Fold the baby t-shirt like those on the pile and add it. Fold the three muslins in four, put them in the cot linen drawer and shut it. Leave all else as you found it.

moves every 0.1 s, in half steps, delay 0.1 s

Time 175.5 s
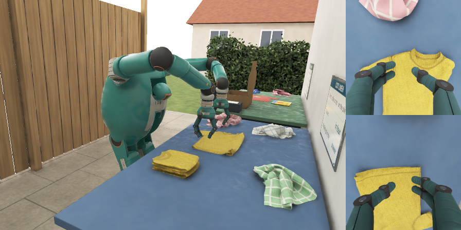C515 R541598528500600500411500545034t500474645i512525647m488525647e487506488 L572598591500600500594500465034t500526645i512475646m488475646e566515661

hold
R504512498 L504510498
R505524498 L505522498500502500500
R507536495 L505536498500504500500
R508540494 L507540497
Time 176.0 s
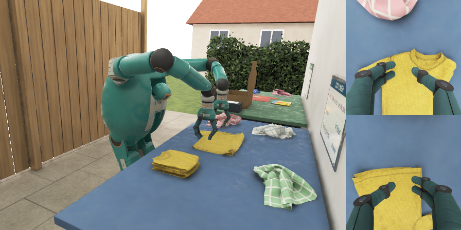C515 R542600528500600500411500545034t500474645i512525647m488525647e488507489 L572600590500600500593501464034t500526645i512475646m488475646e566517660

R505540496 L505538498500504500500
R504534498 L504532498
R502530499 L501528497
R500526500 L500524500
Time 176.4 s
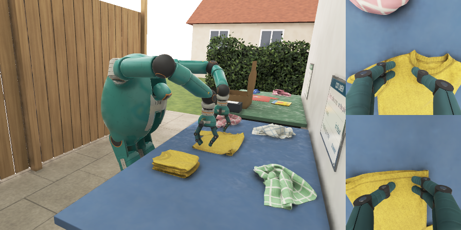C515 R543609527500600500411500545034t500474645i512525647m488525647e490513489 L574608590499600500592501462034t500526645i512475646m488475646e567521658

R500518500 L498518501
R500510500 L500510500
Rm500499500
Ri500499500 L500508500
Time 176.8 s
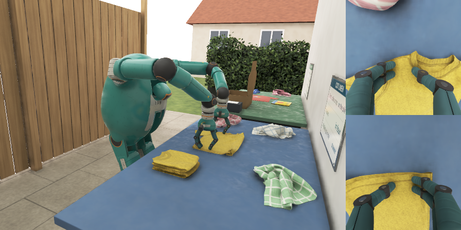C515 R543613527500600500411500545033t500474645i512525647m488525647e491516490 L573612590499600500592500462033t500526645i512476646m488475646e567524657

hold
Lt500499500m500500501
Rt500503500i500497500m500496500 Lt500497500i500502501m500502501
Rt500505500i500495500m500495500 Lt500495500i500504501m500504501
Rm500495500 Lt500495500
Rt500505500i500495500m500495500 Lt500495500i500505500m500504500
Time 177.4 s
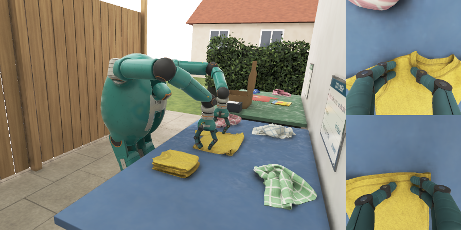C515 R543613527500600500411500545026t500478645i512521646m488521647e491516490 L573612590499600500592501462027t500522645i512478647m488478646e567524657

Rt500505500i500495500m500495500 Lt500495500i500505500m500505500
Rt500505500m500495500 Lt500495500i500505500
Rt500505500i500496500m500495500 Lt500495500i500505500m500504500
Rt500505500i500496500m500495500 Lt500495500i500504500m500504500
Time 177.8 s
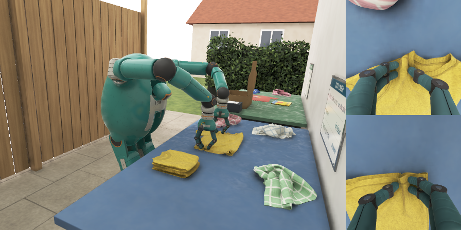C515 R543613527500600500411500545016t500483645i512517646m488516646e491516490 L573612589499600500592501462018t500517645i512483646m488482646e567524657

Rt500505500i500496500m500495500 Lt500495500i500504500
Rt500505500i500496500m500495500 Lt500496500i500504500m500503500
Rt500505500i500496500m500495500 Lt500496501i500504501m500503501
Rt500505500i500496500m500495500 Lt500496501i500504501m500503501
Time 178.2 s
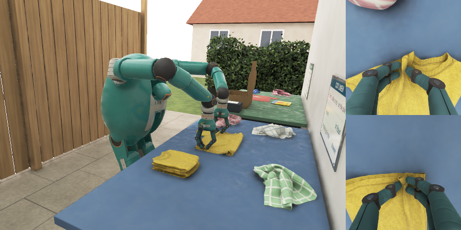C515 R543613527500600500411500545006t500488646i512512646m488511646e491516490 L574612589500600500592500462009t500512645i512488646m488486646e567524657

Rt500505500i500496500m500495500 Lt500495500i500504500m500503500
Rt500505500i500496500m500495500 Lt500494500i500505500m500504500
Rt500506500i500495500m500494500 L499508503t500494500i500506500m500505500
Rt500501499i500495500m500494499 Lt500499500
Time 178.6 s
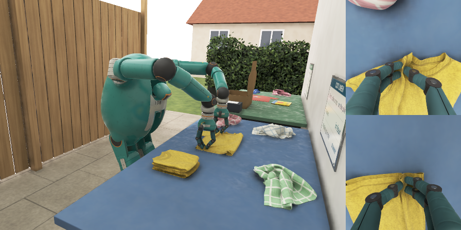C515 R543612527500600500411500545000t500491646i512510647m488508647e491516490 L574612589500600500592500462001t500508646i512491647m488489646e567524657

Ri500494500m500498499 Lt500500499i500507499m500505500
Ri500493499 Li500502499m500506500
Ri500493499 Lm500506499
Rt500506498i500495498m500495498 Lm500504499
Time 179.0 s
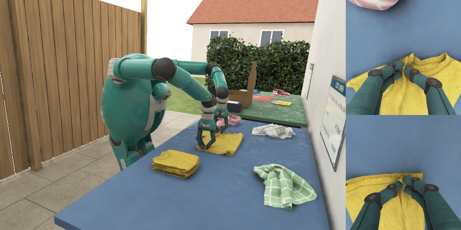C515 R543612527500600500411500545000t500489646i512506648m488507647e491516490 L573612589500600500592500462000t500510646i512493647m488493647e567523657

Rt500516493i500489495m500488495 Lt500490496i500508497m500507497
Rt500524487i500483490m500482491 Lt500481490i500515493m500513493
Rt500526485i500481489m500480490 L501508502502500499500t500474485i500521489m500519490
L501508502
Li500520490
